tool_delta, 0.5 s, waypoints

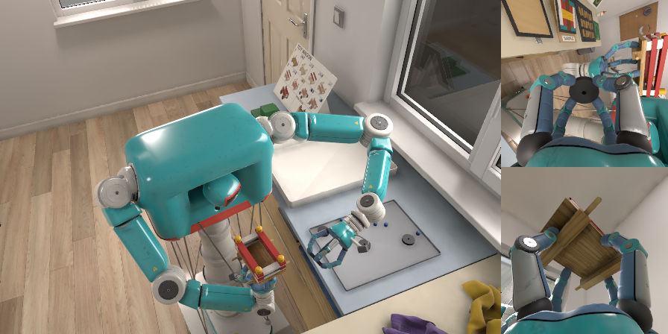R -32 900 591, 0 -100 1, 48 -1 -88, 93, tips 0 -53 123, 39 0 123, 0 53 123, -41 0 124. L 131 965 641, -77 41 -50, -5 -81 -58, 38, tips 0 25 123, 26 0 122, 0 -27 122, -26 0 122. Base. Camera 1203, -4 68 73, 100 6 0

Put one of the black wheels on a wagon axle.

R500500500500500500485t500541489i451500471m500445480r549500472 L464575528462472511486t500487495i484500494m500518493r516500494 B500500500
